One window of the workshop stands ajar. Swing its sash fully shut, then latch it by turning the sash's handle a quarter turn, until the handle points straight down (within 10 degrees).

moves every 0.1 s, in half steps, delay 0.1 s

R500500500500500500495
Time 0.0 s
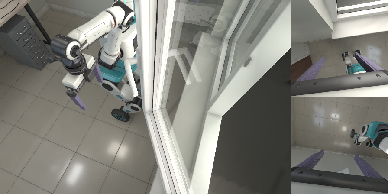C561 R441658338500600500535500594128e472613403 L569646489500600500464500407128e518615530

R501490498492492497500e504502506
R502476494483482494489e510504514
R505464493477476492500e511504517
R508458490475472493487e506502519
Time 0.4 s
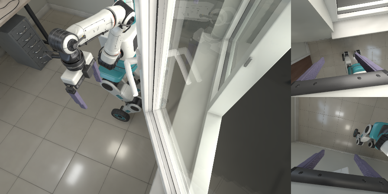C561 R441655338503600491527507596117e473613405 L569646489500600500464500407128e518615530

R510458489473472493500e501500522
R512456489474472491495e496498518
R512454489475474491500e493498514
R512454489475474491494e492496512
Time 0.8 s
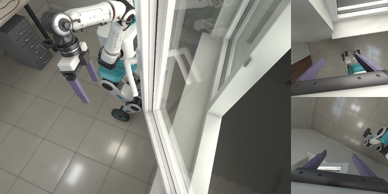C561 R443645335513596473507526596107e473613409 L569646489500600500464500407128e518615530

R517454489475472491500e493496508
R519452490474472491495e492496506
R519452488474474491500e486496510
R519452488475474491495e485496505
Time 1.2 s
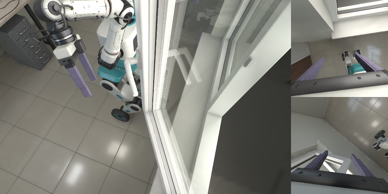C561 R447635333525588459490544589096e471613411 L569646489500600500464500407128e518615530

R521452488475472491500e484494503
R521454488475472491494e478494507
R523454489474474491500e475494510
R525454490474474491495e484496503
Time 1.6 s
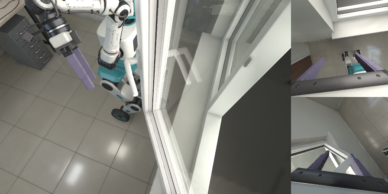C561 R451624330540577450476561575085e467611412 L569646489500600500464500407128e518615530

R526456488474472491500e487494495
R526460488475472491494
R525462490475474491500
R526462492474474491496
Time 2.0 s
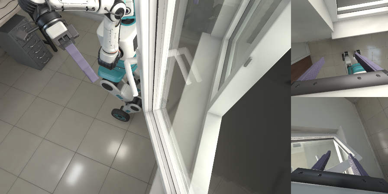C561 R457615328555564447466576556074e463610412 L569646489500600500464500407128e518615530

R529464491474472491500e482496496
R527468489475472491500
R527474490475474491500
R526476492474474491500e488498492
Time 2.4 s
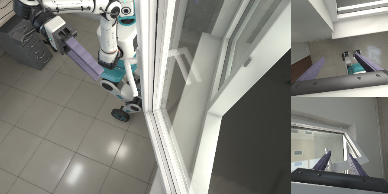C561 R463607325570550449462587532070e459609411 L569646489500600500464500407128e518615530

R528480493474472491500e493500483
R529486491475472491500e495500479
R528490493475474491500e494498481
R529494495474474491500e496500482
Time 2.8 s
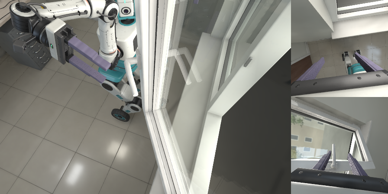C561 R469603324583535456464593507070e456609408 L569646489500600500464500407128e518615530

R520498497481480493500e495500483
hold
R502498501498498499500
hold
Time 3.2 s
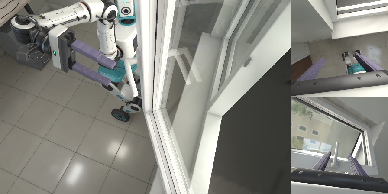C561 R472603323588528462467594492070e456608405 L569646489500600500464500407128e518615530

R500500500500500500491
R517502489
R542500472500500500483
R560502464
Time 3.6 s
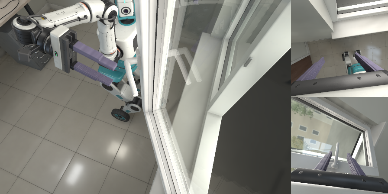C561 R475603322589527463467594492053e456609405 L569646489500600500464500407128e518615530

R560504464500498500492
R551504469
R545506474500500500493
R542508479
